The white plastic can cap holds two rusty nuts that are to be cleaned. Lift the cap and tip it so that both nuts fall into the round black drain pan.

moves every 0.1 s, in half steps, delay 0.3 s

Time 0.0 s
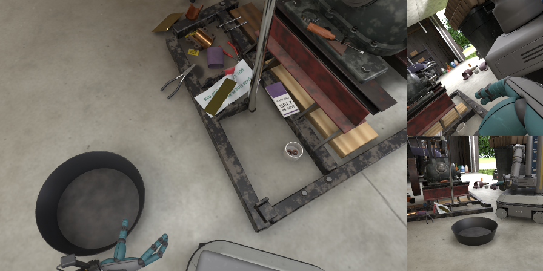C562 R465676284535517592593501464080t513490603i518589604m503590605e472610236

hold
R502504501
R502516501e500518500
R502530501e500530500
R500534500e500536500
R500522500e501524498
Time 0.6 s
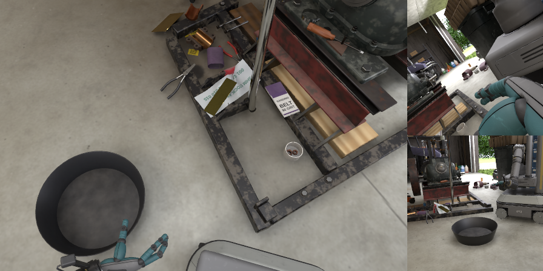C562 R465676284535517592593501464080t513490603i518589604m503590605e472610236

hold
hold
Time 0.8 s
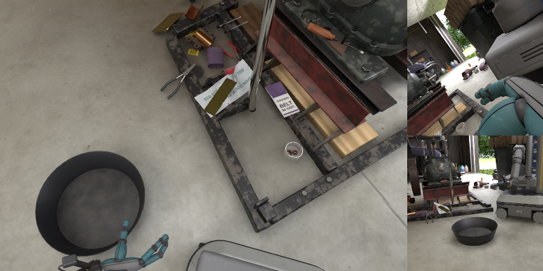C562 R465678284535517592593501464080t513490603i518589604m503590605e472613237

hold
R517508510t500501501i500499501m500498500
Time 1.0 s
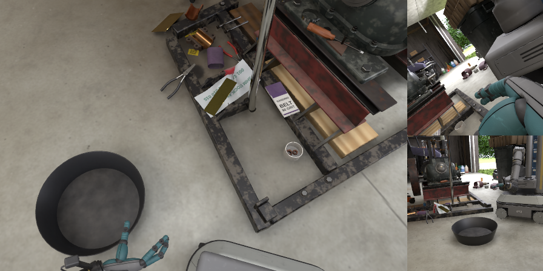C562 R465680284535517592593501464080t513490603i518589604m503590605e472615237

R535516523497502501500t500507501i500493501m500493500
R560528543493506503500t500511501i500488501m500488500
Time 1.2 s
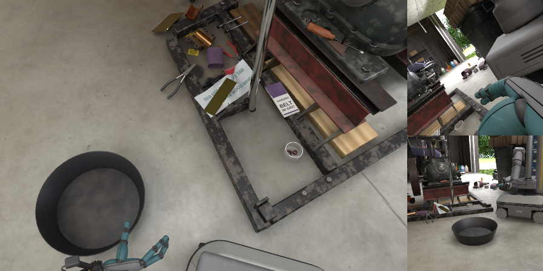C562 R465681284535517592593501464080t513490603i518589604m503590605e472616236

R580536558487512506500t500515501i500490500m500488500
R595542567482514506500t500512500i500494499m500488500
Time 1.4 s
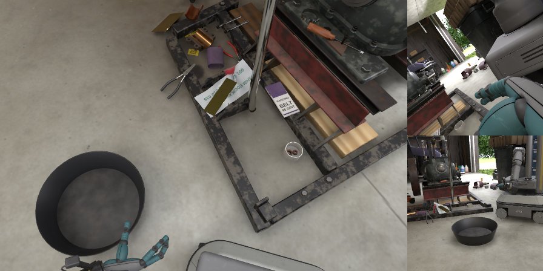C562 R465681284535517592593501464080t513490603i518589604m503589605e472616236

R605542570480514506500t500512500i500493499m500488500
R606540571480512506500t500512500i500490500m500488500
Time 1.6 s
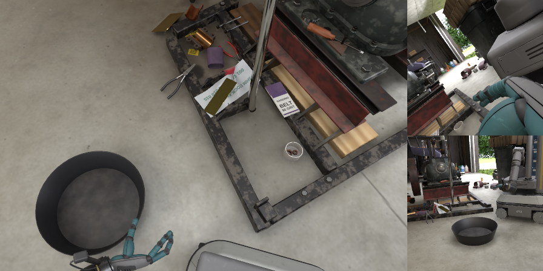C562 R470683287536518592593501463073t513496604i518581607m503583605e472615238

R608538572479510508500t500506500i500489500m500493500
R608538572477506507500t500504500i500495500m500495500e521490555
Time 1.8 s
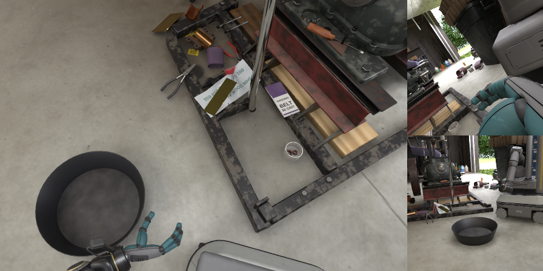C562 R477687292539523589591501459058t513505605i518575606m503575605e473614243

R608536572477504507500t500503500i500495500m500496500e520494552
R611536572478500505500t500504499i500496499m500498499
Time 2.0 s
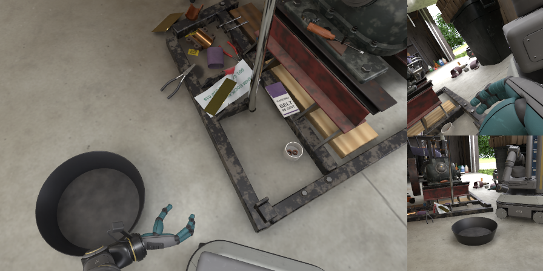C562 R486691298542528586590500456045t513511605i518570606m503568605e474612248

R611534572478498505500t501518496i500487497m500494498
R612534570478494505500t500502500i500498500m500499500
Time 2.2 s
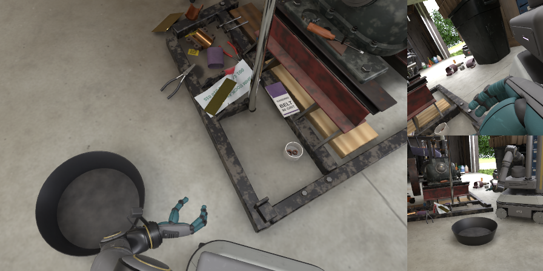C562 R493694303544533584589499454039t513514605i518565606m503565605e476611253

R611534572478492505500t500497501i500502501
R611534572478490505500m500502501
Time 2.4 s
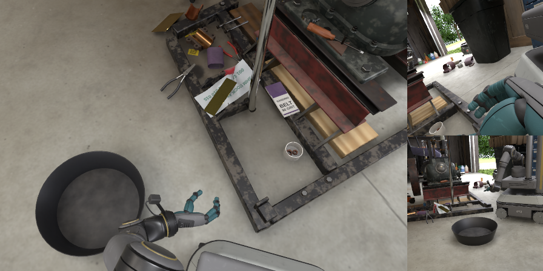C562 R502697309544539581588498453035t513515605i518564606m503563605e478611257

R611534572479486504500
R612534570479484504500i500501500
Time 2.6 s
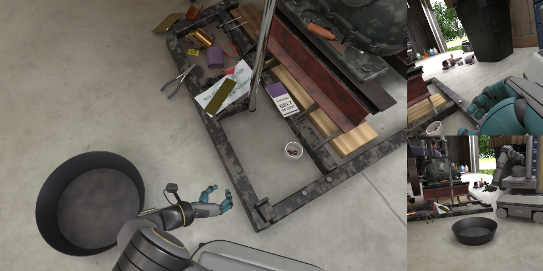C562 R512700315543545579589496454022t513524603i518557604m503560604e480611262

R611536572479480504500
R609538571478476505500e529536545
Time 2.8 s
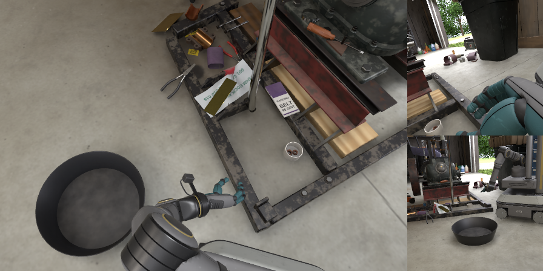C562 R521703321540550577590494457028t513520604i518560605m503561605e483612267

R609540571478474505500e526544542
R609542571478470505500
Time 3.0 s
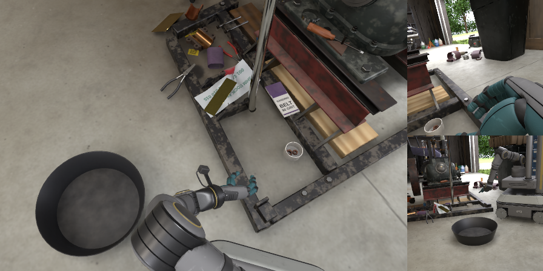C562 R530707328537555575591493460031t513517605i518561606m503561605e485614271

R608542572480468506500
R604546572480466506500
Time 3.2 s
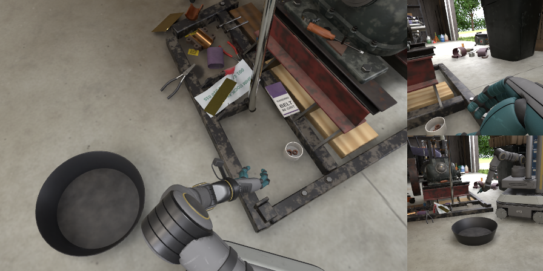C562 R539710334532560573594491466032t513517605i518561605m503561605e488617276

R599548569481466505500e543584540
R596554565479464504500
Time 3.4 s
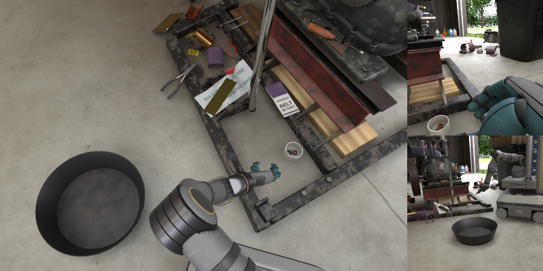C562 R551715341524567571597491476032t513517605i518562605m503561605e490621279

R593560566478460505500
R586566566480458506500
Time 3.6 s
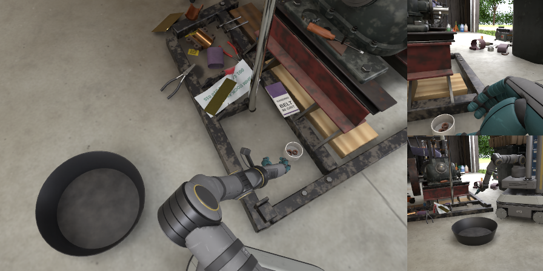C562 R557718346518570569598491483032t513517605i518562605m503561605e493628282

R577572565483456509500
R564578560485456510500
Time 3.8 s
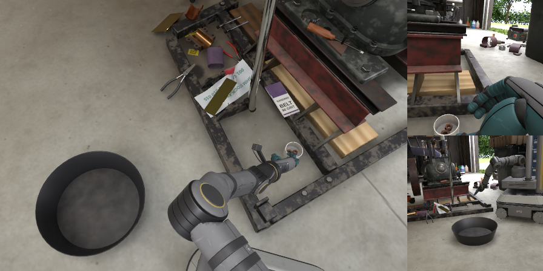C562 R566722351511574566599491493032t513517605i518562605m503561605e497634286

R550584553486458508500e662544514
R533578541491468506500e628556498
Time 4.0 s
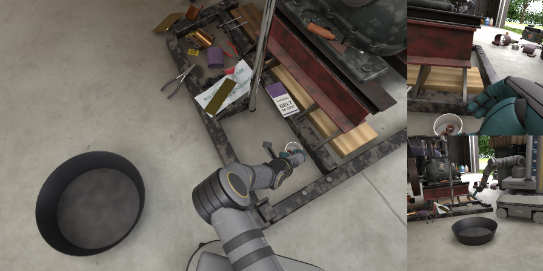C562 R575729358501580560599493508032t513517605i518562605m503561605e510635293

R517564529495480504500e589554488
R506542518
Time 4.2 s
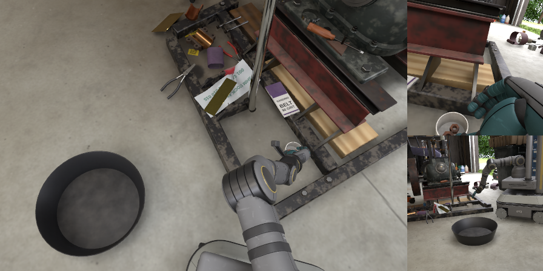C562 R580734361494582557598495517032t513517605i518562605m503561605e524638297

hold
R498504503502498501500
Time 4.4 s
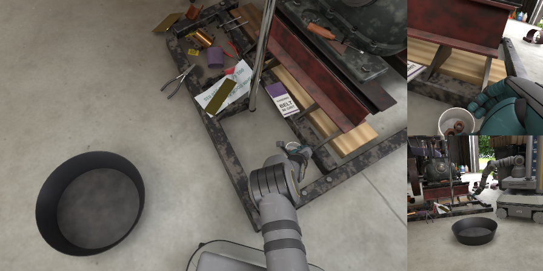C562 R584744366485585550595499531032t513517605i518562605m503561605e536642298

hold
R499498502
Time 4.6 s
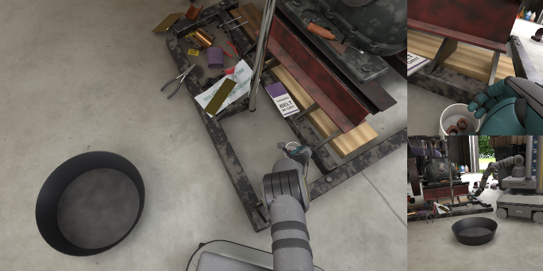C562 R585747367482585549594500534032t513517605i518562605m503561605e541647296

R499500502t500499500i500501500m500501500
R493512503t500496500i500504500m500504500
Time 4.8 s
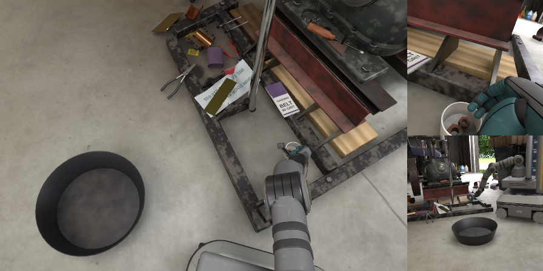C562 R585749368482585549594500535032t513517605i518562605m503561605e542648296

R485526505502500501500
R482546510
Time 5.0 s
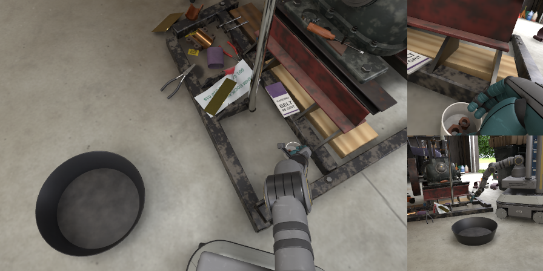C562 R585749368482585549594500535032t513517605i518562605m503561605e542647296

R485560514
R490560517
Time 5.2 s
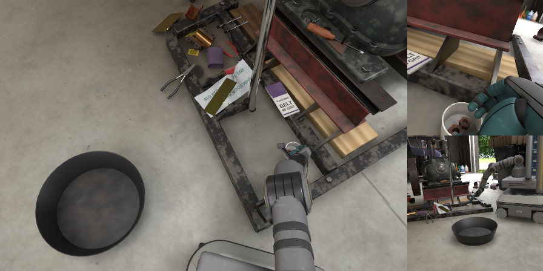C562 R585749368482585549594500535033t513517605i518562605m503562605e542648296

R491550515
R489532510
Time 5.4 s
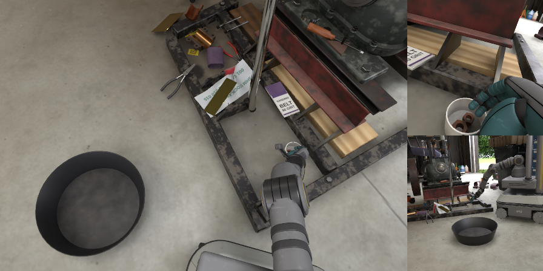C562 R584751368481585549594500535038t513514605i518565605m503565605e541652295

R491518504
R493508500
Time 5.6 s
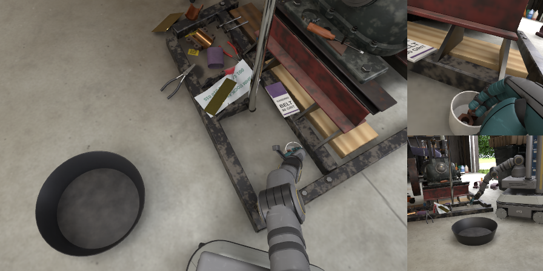C562 R583758370481585550594500535039t513513605i518565605m503565605e541660292

R497506498
hold
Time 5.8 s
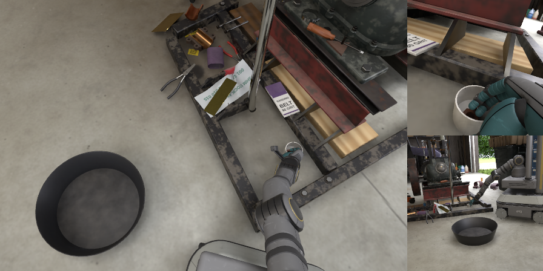C562 R582761371481585550594500535039t513513605i518565605m503565605e541667288

Rm499501502
Rt500503500i500498500m499502502
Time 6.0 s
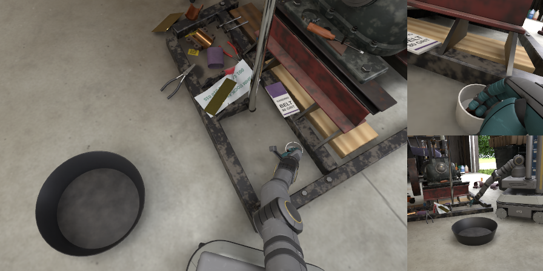C562 R581761372481585550594500535039t513513605i518565605m504565604e541669287

Rt500506500i500495500m499502501
Ri500495500
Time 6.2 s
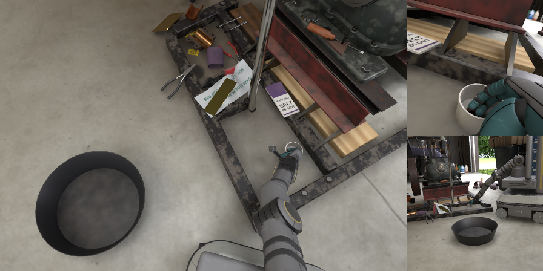C562 R581762372482585550594500535039t513513605i518565605m504565604e541669287

Rt500505500i500494500
Rt500505500i500494500
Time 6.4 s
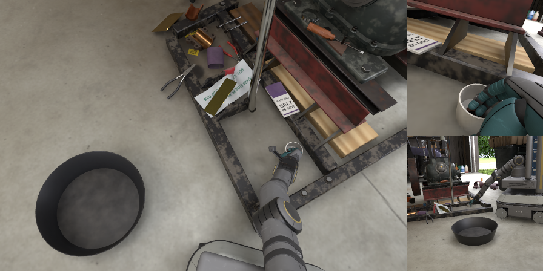C562 R581761372482585550594499535038t513515605i518565605m504566604e540669287

Rt500505500i500494500
Rt500505500i500494500
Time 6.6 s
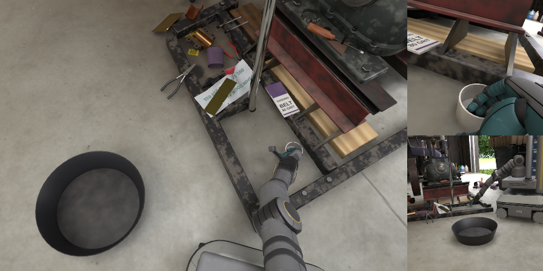C562 R581762372482585550594499535033t513518605i518562605m504566604e540669287

Rt500504500i500494500
Rt500504500i500494500
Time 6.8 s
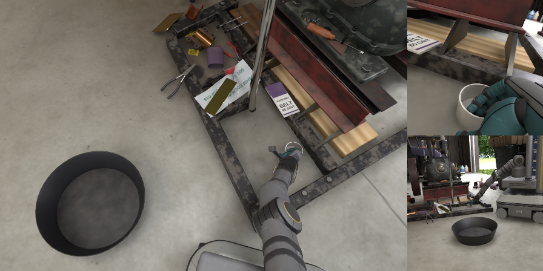C562 R581762372482585550594499535029t513520605i518558606m504566604e540669287

Rt500505500i500499500
Rt500505499
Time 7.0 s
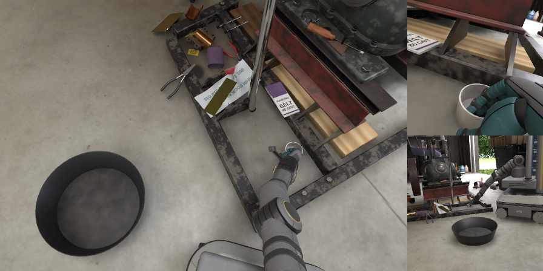C562 R581762372482585550594499535024t513523605i518555606m504566604e540669287

Rt500505500
Rt500504500
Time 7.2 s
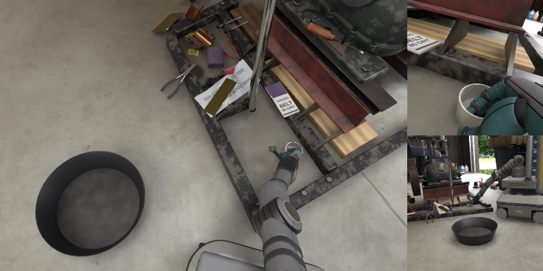C562 R581762372482585550594499535020t513526605i518552606m504566604e540669287

Rt500503500
Rt500504500
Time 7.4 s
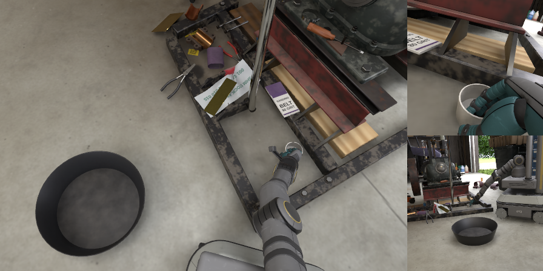C562 R581762372482585550594499535018t513529604i518553606m504566604e540669287

Rt500504500
Rt500504500
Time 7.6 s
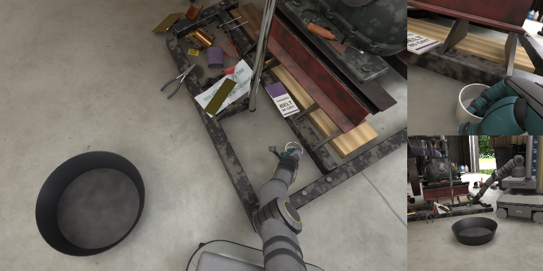C562 R581762372482585550594499535015t513531605i518553606m504566604e540669287

Rt500503498i500495498m499500501
Rt501510496i500490497m499497501
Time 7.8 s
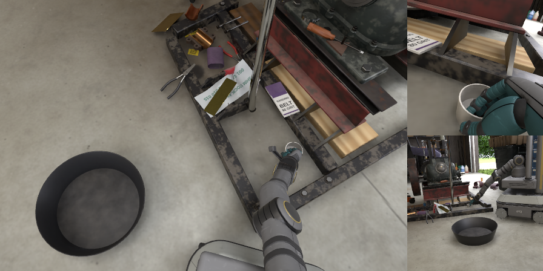C562 R581762372482585550594499535014t513533605i518553606m504566604e540669287

Rt502517491i499485494m499494500
Rt502518491i499484494m499494500
